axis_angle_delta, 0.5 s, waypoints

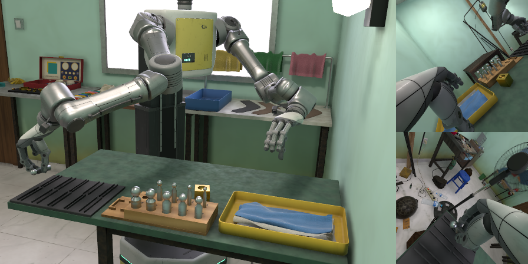R 279 -759 876, -2 19 -98, -80 -59 -10, 11, tips 17 38 134, 26 65 136, 7 66 135, -11 47 60. L 716 -213 927, 13 -48 -87, -24 84 -49, 93, tips 10 4 133, 25 -106 136, 6 -106 136, -11 -107 132. Base. Camera 1356 -1152 1303, -69 66 -28, 69 73 2

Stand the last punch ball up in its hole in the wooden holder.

right position: 3.6 4.0 1.9; rotation: -0.37 -0.78 0.50 18.9; gripper: 0.0; thumb: 0.2 3.2 -1.5; index: -0.3 -1.7 -0.7; middle: -0.1 -1.6 -0.7; ring: 0.0 -0.1 0.0
left position: 0.0 0.0 0.0; gripper: 9.4; thumb: 0.0 0.0 0.0; middle: 0.0 0.0 0.0; ring: 0.0 0.0 0.0
base: 0.0 0.0 0.0
